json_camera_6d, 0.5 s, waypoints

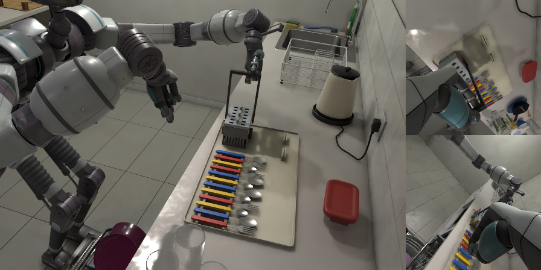R -92 -57 1016, 20 85 50, 23 -53 81, 0, tips 21 49 152, 25 66 155, 9 55 86. L 181 -223 1298, -21 55 -81, 3 -82 -57, 6, tips 22 -44 153, 30 -71 154, 6 -71 154. Base. Camera 1699, 7 -83 -56
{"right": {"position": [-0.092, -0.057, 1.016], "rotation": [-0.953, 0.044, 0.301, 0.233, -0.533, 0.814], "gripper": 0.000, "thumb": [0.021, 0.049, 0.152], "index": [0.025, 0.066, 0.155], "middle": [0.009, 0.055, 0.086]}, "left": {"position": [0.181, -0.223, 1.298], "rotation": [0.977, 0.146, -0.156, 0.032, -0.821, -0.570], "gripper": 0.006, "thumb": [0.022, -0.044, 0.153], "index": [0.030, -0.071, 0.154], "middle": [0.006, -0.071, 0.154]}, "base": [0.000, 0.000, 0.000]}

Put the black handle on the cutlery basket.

{"right": {"position": [-0.092, -0.057, 1.016], "rotation": [-0.953, 0.044, 0.301, 0.233, -0.533, 0.814], "gripper": 0.000, "thumb": [0.021, 0.052, 0.152], "index": [0.026, 0.063, 0.154], "middle": [0.009, 0.055, 0.086]}, "left": {"position": [0.179, -0.191, 1.319], "rotation": [0.976, 0.152, -0.153, 0.037, -0.818, -0.573], "gripper": 0.000, "thumb": [0.024, -0.065, 0.145], "index": [0.029, -0.057, 0.149], "middle": [0.007, -0.063, 0.151]}, "base": [0.000, 0.000, 0.000]}
